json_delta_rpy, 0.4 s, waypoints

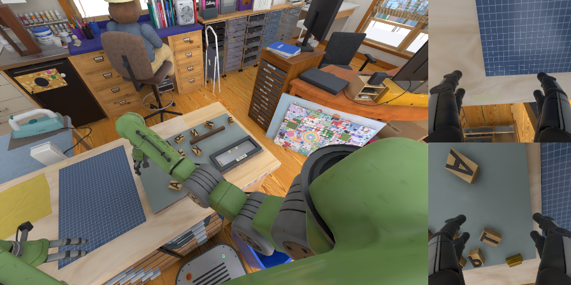R 553 49 69, 0 0 -100, 10 99 0, 117, tips 18 -67 147, 18 67 147, -18 67 147, -18 -67 147. L 343 405 67, 0 0 -100, 0 -100 0, 126, tips 18 74 147, 18 -74 147, -18 -74 147, -18 74 147. Base. Head -26 51. Camera 101 -31 698, 56 -27 -78, -44 -90 0

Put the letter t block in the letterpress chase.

{"right": {"position": {"x": 33.3, "y": -18.4, "z": 4.0}, "rotation": {"roll": 0.2, "pitch": -0.5, "yaw": -25.3}, "grip": 0.71, "thumb": {"thumb_x": 0.0, "thumb_y": 11.7, "thumb_z": 0.0}, "index": {"index_x": 0.0, "index_y": -17.8, "index_z": -0.1}, "middle": {"middle_x": 0.0, "middle_y": -17.8, "middle_z": -0.1}, "ring": {"ring_x": 0.0, "ring_y": 17.8, "ring_z": -0.1}}, "left": {"position": {"x": 0.7, "y": 0.1, "z": -0.4}, "rotation": {"roll": 0.1, "pitch": 0.0, "yaw": 0.0}}, "base": {"forward": 0.2, "left": 0.0, "turn_left": 0.0}, "head": {"pan": 0.8, "tilt": -0.1}}
